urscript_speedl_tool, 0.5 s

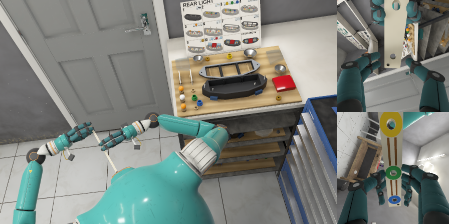R -400 1059 656, -84 -4 -54, 26 -91 -33, 29, tips 0 -22 144, 12 24 146, -12 24 146. L -457 1018 722, 86 3 51, -23 91 34, 55, tips 0 37 145, 12 -35 146, -12 -35 147. Base. Camera 2099, -10 79 61, 99 12 0

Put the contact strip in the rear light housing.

speedl(in_tool([0.000, 0.000, 0.000, 0.00, 0.00, 0.00]), a=5) # right
rq_move(226) # right
set_thumb([0.000, 0.000, 0.000]) # right
set_index([0.000, 0.000, 0.000]) # right
set_middle([0.000, 0.000, 0.000]) # right
speedl(in_tool([0.000, 0.001, -0.019, 0.00, 0.00, 0.00]), a=5) # left
rq_move(134) # left
set_thumb([0.000, 0.000, 0.000]) # left
set_index([0.000, 0.000, 0.000]) # left
set_middle([0.000, 0.000, 0.000]) # left
set_base([0.000, 0.000, 0.000])
